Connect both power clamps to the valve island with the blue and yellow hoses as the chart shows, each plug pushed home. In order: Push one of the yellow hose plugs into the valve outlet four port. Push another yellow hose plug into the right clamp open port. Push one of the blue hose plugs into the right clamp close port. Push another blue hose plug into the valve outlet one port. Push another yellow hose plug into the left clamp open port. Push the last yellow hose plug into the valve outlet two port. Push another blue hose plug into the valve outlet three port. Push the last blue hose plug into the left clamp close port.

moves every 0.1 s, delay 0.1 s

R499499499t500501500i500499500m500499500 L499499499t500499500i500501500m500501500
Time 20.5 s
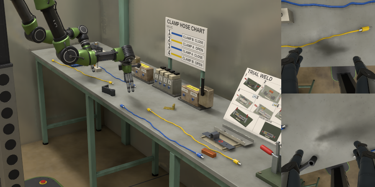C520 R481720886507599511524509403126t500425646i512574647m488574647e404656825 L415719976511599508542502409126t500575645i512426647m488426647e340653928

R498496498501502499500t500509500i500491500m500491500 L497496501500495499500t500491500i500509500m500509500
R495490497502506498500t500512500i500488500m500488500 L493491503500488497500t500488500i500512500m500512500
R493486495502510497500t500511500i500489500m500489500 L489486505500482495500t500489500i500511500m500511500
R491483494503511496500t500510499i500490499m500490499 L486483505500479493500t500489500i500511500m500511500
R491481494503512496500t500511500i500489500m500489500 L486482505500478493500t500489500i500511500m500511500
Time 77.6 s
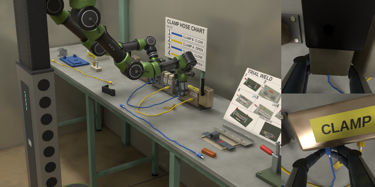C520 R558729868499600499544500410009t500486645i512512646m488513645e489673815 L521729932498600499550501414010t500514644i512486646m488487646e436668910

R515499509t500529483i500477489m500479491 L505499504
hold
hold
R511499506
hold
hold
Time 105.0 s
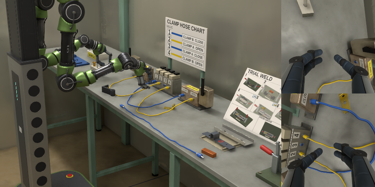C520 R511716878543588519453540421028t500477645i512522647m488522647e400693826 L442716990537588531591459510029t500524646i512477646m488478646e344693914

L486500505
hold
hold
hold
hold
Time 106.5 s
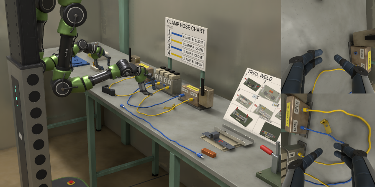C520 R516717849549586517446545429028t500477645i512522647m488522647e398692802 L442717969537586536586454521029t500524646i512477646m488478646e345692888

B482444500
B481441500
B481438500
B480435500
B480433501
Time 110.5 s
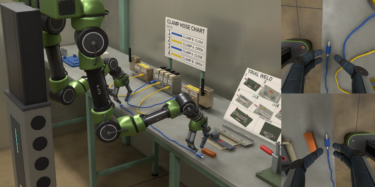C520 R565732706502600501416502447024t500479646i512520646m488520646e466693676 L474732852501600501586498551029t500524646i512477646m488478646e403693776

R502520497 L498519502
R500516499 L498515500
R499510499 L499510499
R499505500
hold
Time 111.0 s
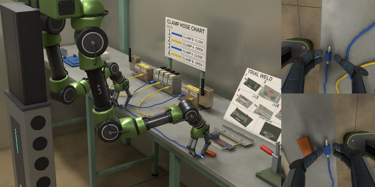C520 R566739705500600500415500447025t500479646i512520646m488520646e467693676 L474738853500600500586500552029t500524646i512477646m488478646e404693778

L499500500
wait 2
R500500499t500505500i500495500m500495500 L499500500t500495500i500505500m500504500
hold
Rt500505500m500495500 Lt500495500
R499500500t500505500i500495500m500495500 Lt500495500i500505500m500504500
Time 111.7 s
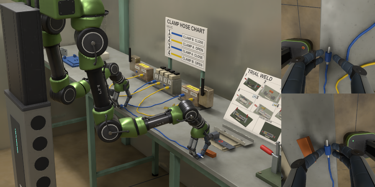C520 R566739705500600500415500447017t500482646i512516646m488517647e467693676 L474739853500600500586500552022t500520645i512481646m488481646e404693778

Rt500505500i500495500m500495500 Lt500495500i500505500
Rt500501500i500499500m500499500 Lt500495500m500504500
Rt500512495i500492497m500492497 L500501499t500495500i500505500m500504500
R499499500t500523488i500483492m500483492 L500499499t500501500i500500499m500501501
R499489500t500530482i500476488m500476488 L500490499t500489495i500509496m500507497
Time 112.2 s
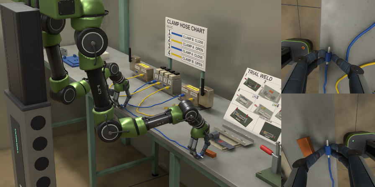C520 R566739705500600500415500447012t500485645i512514647m488514647e467693676 L474739853500600500586500552014t500516646i512485647m488484647e404693778

R499477500501499499500 L500478499501500499500t500478488i500518492m500516492
R500466500502497493500t500528484i500476488m500475488 L500467500506503496500t500470482i500524489m500523489
R500462500503494487500t500527485 L501462499510506492500
R500460501504492483500 L501460499514508489500t500473485
R500460502504491481500 L502460499515509488500i500524489m500523489
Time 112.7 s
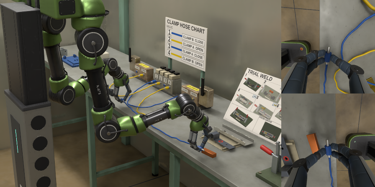C520 R566729705509600502418509444010t500487644i512514646m488514647e465693675 L475729853506600507587492548010t500513643i512486646m488485646e403693776

R501460503504491480500 L503460501516509487500t500474486
R502461504504491480500 L505461501516510487500
R503461505505490480500 L506461501516510487500
R503462505505490480500 L506461501516509488500
R503465504504491482500 L505465501514508489500
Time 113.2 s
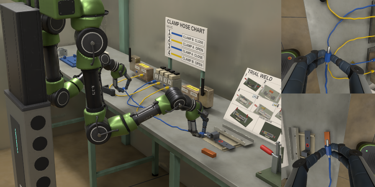C520 R568712707535593511432534435010t500487644i512514646m488514647e457694673 L477712854526593527589466531010t500513644i512486646m488485646e397694769

R502470503504493484500 L504470501512507490500
R502480501 L503480501508505493500
hold
R500496500500499498500 L500495500
L500498500501500499500
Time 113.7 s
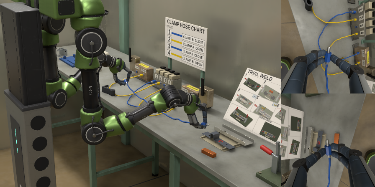C520 R569703708549585518444547432010t500487644i512514646m488514647e453694673 L479703855537585536587454519010t500513644i512486646m488485646e395694766

L499499499
hold
Rt500526486i500475487m500475487
hold
B501502500
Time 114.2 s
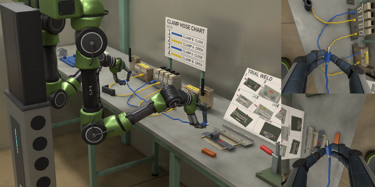C520 R569703709549585518444547431010t500487644i512514646m488514646e452694673 L479703855538585537586453519010t500513644i512486646m488485646e395694766

B502507500
B504514500
Lt500475487i500524488m500524488 B507521500
B509528501
B511535501
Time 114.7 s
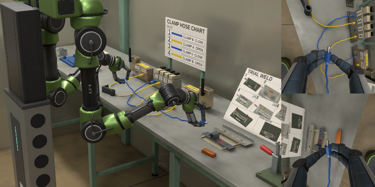C520 R568703713549585518444547432010t500487644i512514646m488514646e451694678 L478702860538585537586453519010t500513644i512486646m488485646e393694772

B513541501
B515547500
B517552500
B518556501
B519559501
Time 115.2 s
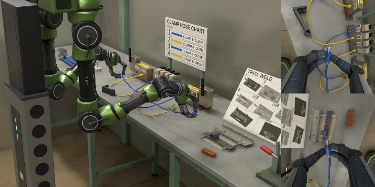C520 R561703742549585518444547431010t500487644i512514646m488514646e445694702 L470703888538585537586453519010t500513644i512486646m488485646e387694796

B520563501
B521565501
B521566501
B522567501
B522567501
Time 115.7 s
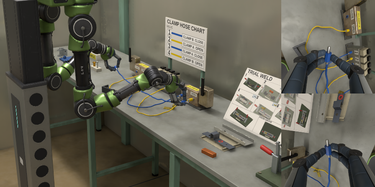C520 R552703779549585518445547431010t500487644i512514646m488514646e436694738 L460703924538585537586453519010t500513644i512486646m488485646e378694831

B521566501
B520564501
B520561501
B519557501
Rt500525487m500474487 B517554501
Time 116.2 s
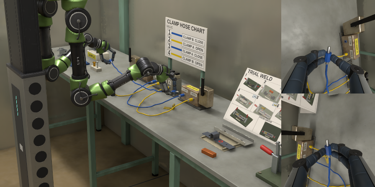C520 R543703812549585518445547431010t500487644i512514646m488514646e427694775 L451703957538585537586453520010t500513644i512486646m488485646e368694867

B515549501
B514544500
B512538500
B510531501
B508524501
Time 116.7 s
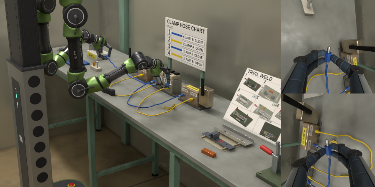C520 R535703841549585518445547431010t500487644i512514646m488514646e420694801 L443703986538585537586453520010t500513644i512486646m488485646e361694894

B506517500
Lt500476488m500524487 B503510500
hold
hold
hold
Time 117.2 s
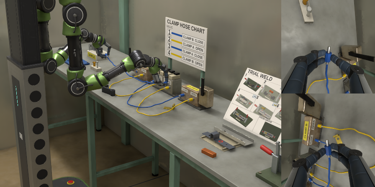C520 R534703847549585518445547431010t500487644i512514646m488514646e418694810 L442703992537585537586453520010t500513644i512486646m488486645e358694902

hold
hold
hold
hold
hold
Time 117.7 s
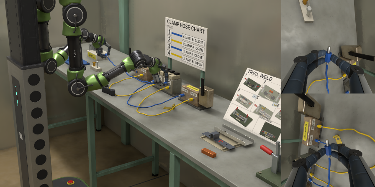C520 R534703847549585518445547431010t500487644i512514646m488514646e418694809 L442703992537585537586453520010t500513644i512486646m488486645e359694902

hold
hold
hold
R491495511497493499500 L505494491502507502500
R483491523494487498500 L512490482504514505500
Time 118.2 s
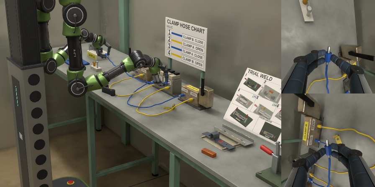C520 R534703847549585518445547431010t500487644i512514646m488514646e418694809 L442703992537585537586453520010t500513644i512486646m488486645e359694902

R477487533492481498500 L517486474506519507500
R474486537491479497500 L520486472506522508500
R474486538490478497500 L522488471506522507500
R474487539490478497500t500525488i500475487m500474486 L524491472506523507500
R476490541490477498500 L527496474506523507500
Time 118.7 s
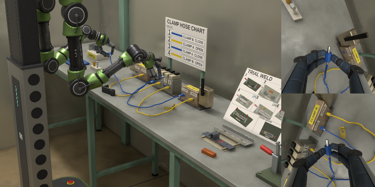C520 R525698861547586521468538413010t500487644i512514646m488514646e419694810 L450698982539586534592462492010t500513644i512486646m488486645e361694904

R477494543490477498500 L529501477506523508500
R481500544490477498500 L530508481506522508500
R485506544490478498500 L530513485506522508500
R490513544491478498500 L529519489506522508500
R495520542491477498500 L528523493506523508500
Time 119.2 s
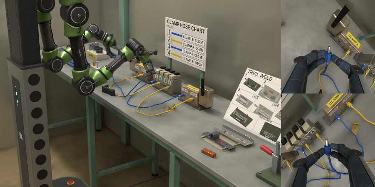C520 R517698879543588522499525403010t500486645i512513646m488513646e425694813 L462701973539587530588475460010t500513644i512487646m488486645e367694910

R501526539491477498500 L526525497506523507500
R506531535491477498500 L525527500506523507500
R510534531490478497500 L523528503506522507500
R512536528490478497500 L522529504506522508500
R514537526490478497500 L521529505506522508500
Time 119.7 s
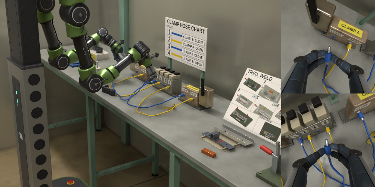C520 R519710895539589522530510405010t500486645i512513646m488513646e434692820 L473712973538589525572489432010t500513644i512487646m488486645e375692917

R515536524491479498500 L521529505506522507500
R513532521494484499500 L519527504505517505500
R510525516497490499500 L516523504503511504500
R506516509 L510515502
L505507501501503501500
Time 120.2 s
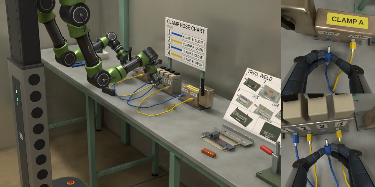C520 R524723903536591522551501414010t500486645i512513646m488513646e444689827 L480723975536590522554499416010t500514644i512487646m488486645e384688923

R500501501500500500500 L501502499
hold
hold
hold
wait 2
Rt500527486
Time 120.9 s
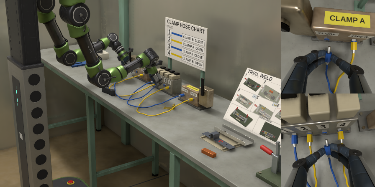C520 R525725905536591522552500415010t500486645i512513646m488513646e445689828 L482725975536591522552500415010t500514644i512487646m488486645e386688924

R500500499500500501500 L499499500499499501500
R501502501496501506500 L500501502496499506500
R502504503493501512500 L502503504492499511500
R503505505490502517500 L503505505490499516500
R504505505489502519500 L504505506488499518500
R504505505488502519500 L504505506488499519500
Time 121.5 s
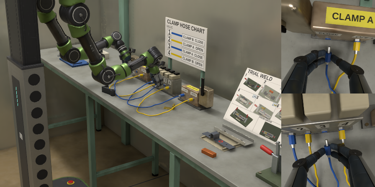C520 R526726906523596514551500414010t500486645i512513646m488513646e450686832 L482726976524596515553500415010t500514644i512487646m488486645e391685928

R504504505489502519500 L504504506488499518500
R505503506491501515500 L505503506491499515500
R507502506493501511500 L506502507493499511500
R508501506 L508500506
R509499506498501503500 L508499506
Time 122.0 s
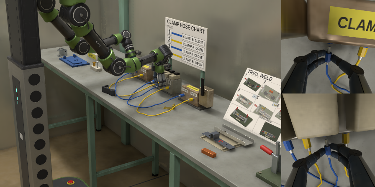C520 R528729908501600501549500413010t500486645i512513646m488513646e464676841 L485729979502600501554500416010t500514644i512487646m488486645e405674938

R508499505 L507498505
R506499503 L506499504
R504499502
hold
hold
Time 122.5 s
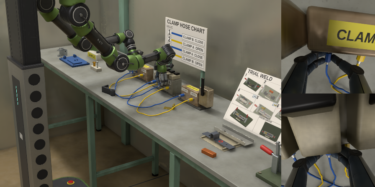C520 R530729910500600500549500413010t500486645i512512646m488513646e468672844 L487729980500600500555500416010t500514644i512487646m488486645e409670942

hold
L505498504
L509498506
L512498508
L512498508
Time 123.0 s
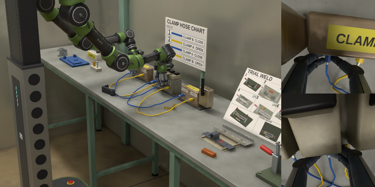C520 R530729910500600499549500413010t500486645i512512646m488513646e469672845 L488729981500600500554500416010t500514644i512487646m488486645e410668942

L513498509
L514498510t500472484i500522490m500521491
hold
hold
hold
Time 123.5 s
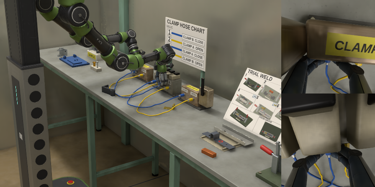C520 R530729910500600500549500413010t500486645i512512646m488513646e469671845 L490729982499600499555500416010t500514644i512487646m488486645e413664945

hold
R506500503 L508498507
R509500506 L507498506
R513500508 L506498505
R514500508 L506498505
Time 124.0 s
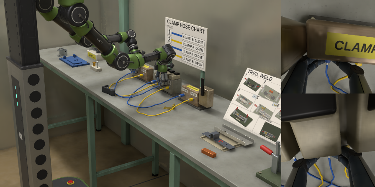C520 R531729910500600500549500413010t500486645i512512646m488513646e470670846 L490729982499600499555500416010t500514644i512487646m488486645e413664945

R514499508 L505498505
R515499508t500529483i500478490m500477490
hold
hold
L506499504
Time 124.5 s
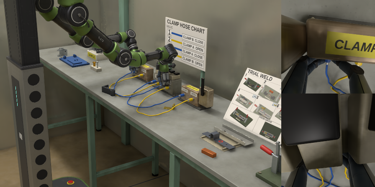C520 R533729912498600499549500413010t500486645i512513646m488514646e473667848 L489729982500600500555500416010t500514644i512487646m488486645e413665945

R511499505
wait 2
R507499503t500515493i500488495m500488495 L503499503t500485494i500512496m500511496
R504499501t500499500i500499500m500499500 L501499502t500501500i500501500m500501500
R501499499t500499500i500501500m500501500 L499499500t500501500i500499500m500499500
R498500498t500498500i500503500m500503500 L497499499t500502500i500497500m500497500
R496499497t500497500i500504500m500504500 Lt500502500i500496500m500496500
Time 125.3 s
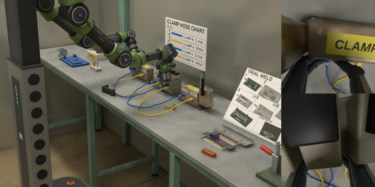C520 R534729912499600499549500413013t500484645i512514646m488515647e472668847 L490728982500600500555500416013t500516645i512486646m488485646e412666944

R494496496t500494500i500508500m500507500 L494496497t500505500i500493500m500494500
R490485492t500492500i500509500 L490484495t500507500i500492500
R484472488501499500500t500495500 L483471491501500499500i500495500
R477462480503499496500i500503500 L473462487503500496500
R470458473505499491500i500500501 L463458484505500492500t500501501m500499501
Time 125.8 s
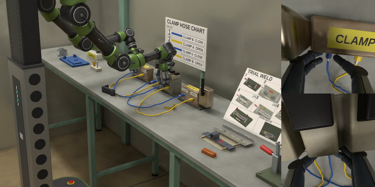C520 R532726911500600500549500413027t500477645i512521646m488522647e469672845 L488726982501600500555500416026t500522645i512479646m488479646e408670942

R463461465508499487500 L453461482508501488500
R459466459509498484500 L446466481510501485500
R456472456510498483500 L442472480511501483500
R456477455510498482500 L440477479511501483500
R457482457510499483500 L442481479511501483500
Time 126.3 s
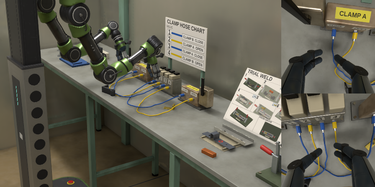C520 R518710897518598511551500414029t500476645i512522647m488523647e450687830 L469710975518598512554500416029t500524646i512478646m488478647e389685929

R459485460510499484500 L446484480510501485500
R465488465508499486500 L455487482509501487500
R471490472506499489500 L464490486507500490500
R482494482504499493500 L477494491504500493500
R491497491 L488497496
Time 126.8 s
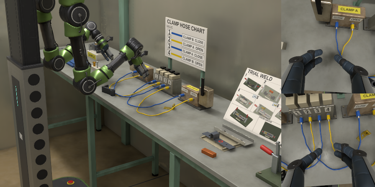C520 R502703882539589524552500415029t500476645i512522647m488523647e425694813 L449703968539589524553500415029t500524646i512478646m488478647e367693912

hold
hold
L499499499
hold
hold
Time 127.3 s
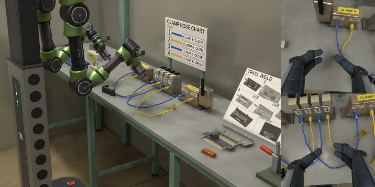C520 R501703880541587526553500415029t500476645i512522647m488523647e421694811 L446703967541587525553500415029t500524646i512478646m488478647e364694909

hold
R498500499 L499500499
L499500499
hold
hold
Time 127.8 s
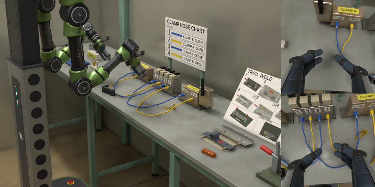C520 R500703880541588526553500415029t500476645i512522647m488523647e421694811 L446703967541587525553500415029t500524646i512478646m488478647e364694909

hold
hold
hold
hold
hold
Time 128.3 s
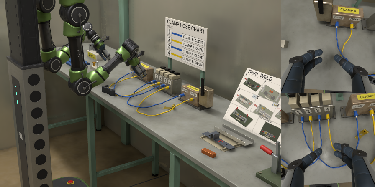C520 R500703880541588526553500415029t500476645i512522647m488523647e421694811 L446702967541587525553500415029t500524646i512478646m488478647e364694909

hold
hold
hold
hold
hold
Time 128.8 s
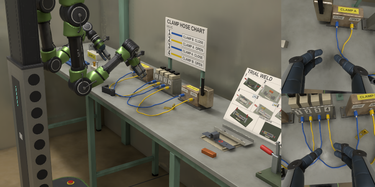C520 R500703880541588526553500415029t500476645i512522647m488523647e421694811 L446702967541587525553500415029t500524646i512478646m488478647e364694909

done
